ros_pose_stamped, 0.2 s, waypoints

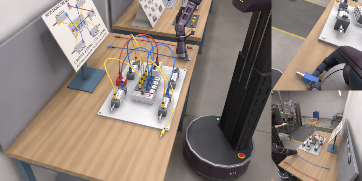R 265 -205 871, -38 20 -90, 57 82 -6, 1, tips 12 32 103, 13 52 104, 5 38 53, -8 34 48, -18 34 44. Base. Camera 903 1187 1839, -16 -75 -64, -98 21 -1
pose: {position: {x: 0.2647, y: -0.2051, z: 0.8714}, orientation: {x: -0.298, y: -0.929, z: -0.037, w: 0.215}}
gripper: {position: 0.0009}
thumb: {thumb_x: 0.0124, thumb_y: 0.0316, thumb_z: 0.1033}
index: {index_x: 0.0135, index_y: 0.0522, index_z: 0.1039}
middle: {middle_x: 0.0053, middle_y: 0.0379, middle_z: 0.0530}
ring: {ring_x: -0.0080, ring_y: 0.0345, ring_z: 0.0481}
little: {little_x: -0.0180, little_y: 0.0338, little_z: 0.0438}
base: {forward: 0.0000, left: 0.0000, turn_left: 0.000}

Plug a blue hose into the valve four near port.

pose: {position: {x: 0.2627, y: -0.2070, z: 0.8840}, orientation: {x: -0.298, y: -0.929, z: -0.034, w: 0.217}}
gripper: {position: 0.0000}
thumb: {thumb_x: 0.0171, thumb_y: 0.0576, thumb_z: 0.0902}
index: {index_x: 0.0186, index_y: 0.0255, index_z: 0.0906}
middle: {middle_x: 0.0053, middle_y: 0.0374, middle_z: 0.0536}
ring: {ring_x: -0.0090, ring_y: 0.0355, ring_z: 0.0470}
little: {little_x: -0.0180, little_y: 0.0348, little_z: 0.0428}
base: {forward: 0.0001, left: 0.0001, turn_left: 0.000}
